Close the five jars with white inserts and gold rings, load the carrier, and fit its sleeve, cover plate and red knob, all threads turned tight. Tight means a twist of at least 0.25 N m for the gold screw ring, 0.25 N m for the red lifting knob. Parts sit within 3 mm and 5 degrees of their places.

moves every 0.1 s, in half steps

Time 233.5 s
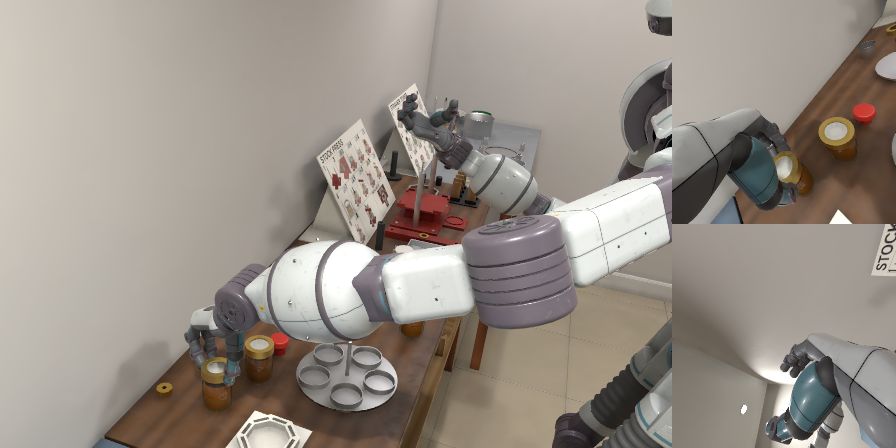C525 R566599637505429430400501492080t521507653i533608654m509608655e689683641 L457690487499600500570501428049t521477653i534407654m509407654e559589409

L500508500501554497500
L500510500499558498500
L498510501499566498500
L499508503499576498500e463536566
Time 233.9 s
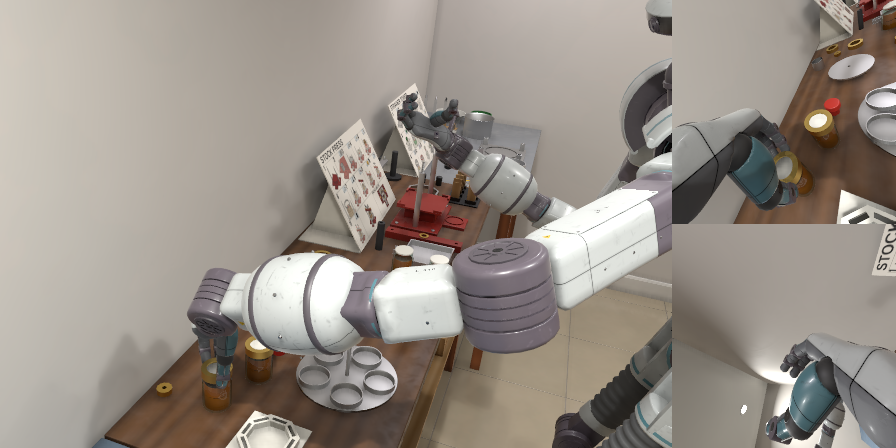C525 R566599637505429430400501492080t521507653i533608654m509608655e689683641 L457690487499600501538501408049t521477653i534407654m509407654e557598414

L499510503499580498500e454530582
L499510503499580498500e450524599
L500508504499580498500e448522613
L500508504497578499500e450518624
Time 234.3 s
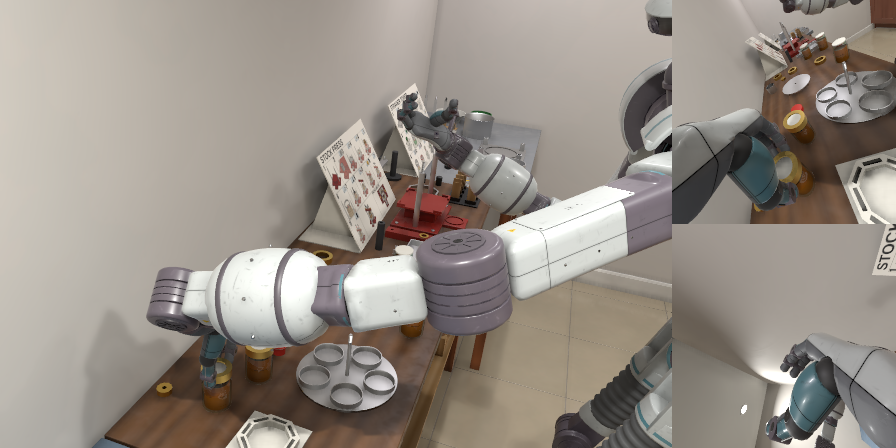C525 R566598637505429430400501492080t521507653i533608654m509608655e689683641 L457691487499600502484502401049t521477653i534407654m509407654e547603432

L502510503496572497500e456516627
L501508502496560497500e466512617
L503508501496536497500e480510575
L503508501e493504533
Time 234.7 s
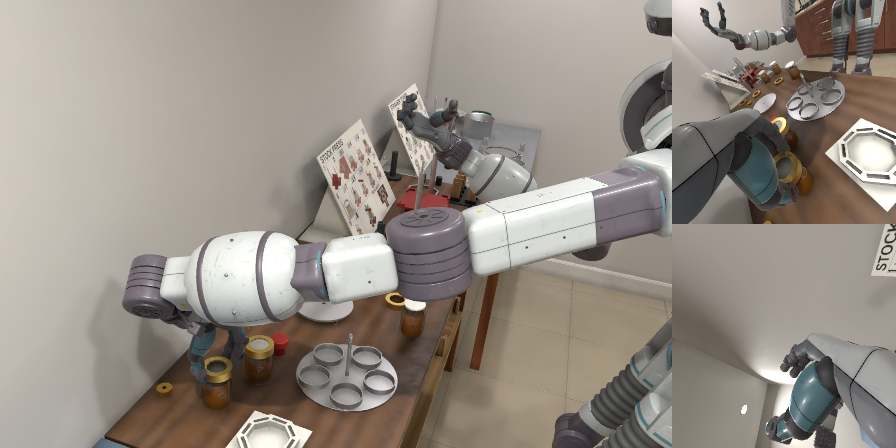C525 R566599637505429430400501492080t521507653i533608654m509608655e689683641 L457691487500600502441501419049t521477653i534408654m509407654e540605452

hold
hold
hold
L500504500
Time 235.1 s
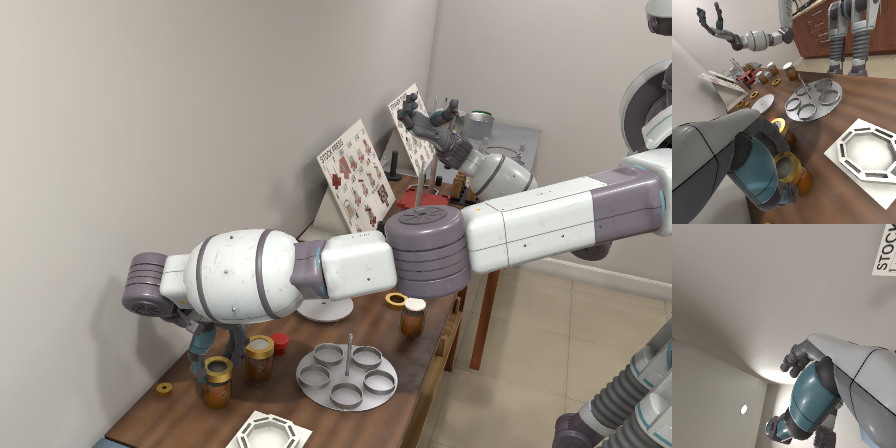C525 R566599637505429430400501492080t521507653i533608654m509608655e689683641 L457690487501600500439501420049t521477653i534408654m509407654e540605453

L500494500
L501468497
L502438499501498502500
L514408513501490502500
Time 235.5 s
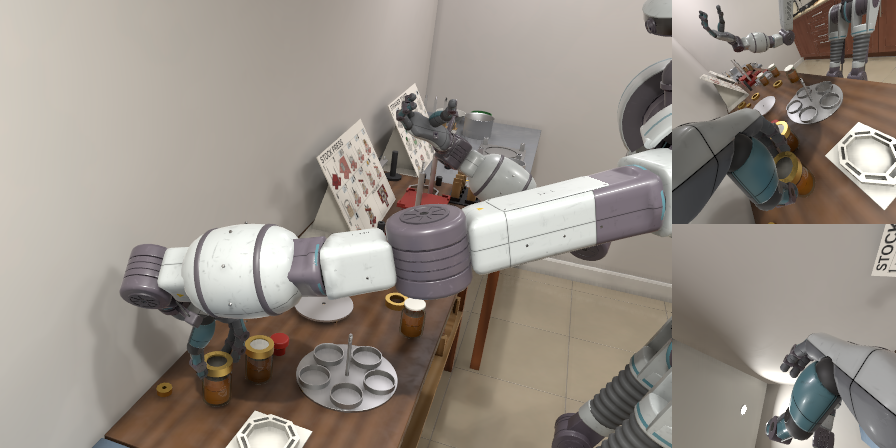C525 R566598637505429430400501492080t521507653i533608654m509608655e689683641 L457685487500600500440500420049t521477653i534407654m509407654e541602448

L531398526500480500500e524442402
L548398542502468499500e536442388
L559406552502458499500e545448388
L568414561502450499500e551454394
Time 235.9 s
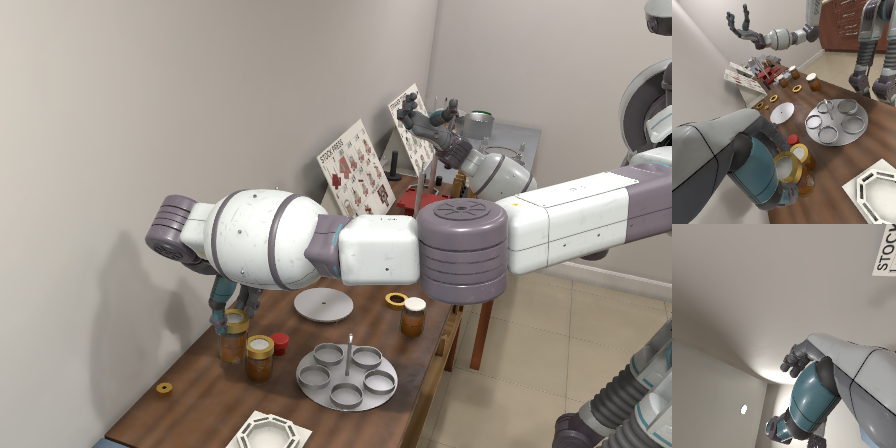C525 R566598637505429430400501492080t521507653i533608654m509608655e689683641 L463667494500600499454499411049t521477653i534407654m509407654e548590426

L574418567503446498500e552458405
L577418569503444498500e550458417
L578420571503444498500e546458431
L578426571503444501500e541460443
